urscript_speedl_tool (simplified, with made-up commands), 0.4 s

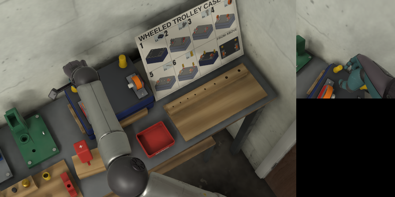R -261 1332 673, 1 100 0, -51 0 86, 23, tips 16 20 124, 15 73 125, 6 43 74, -10 40 66, -22 39 60. Base. Camera 2330, -1 91 42, 100 1 0

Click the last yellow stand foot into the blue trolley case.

speedl(in_tool([-0.001, -0.134, -0.076, 0.00, 0.00, 0.00]), a=5)
rq_move(193)
set_thumb([0.000, 0.000, 0.000])
set_index([0.000, 0.000, 0.000])
set_middle([0.000, 0.000, 0.000])
set_ring([0.000, 0.000, 0.000])
set_little([0.000, 0.000, 0.000])
set_base([0.000, 0.000, 0.000])
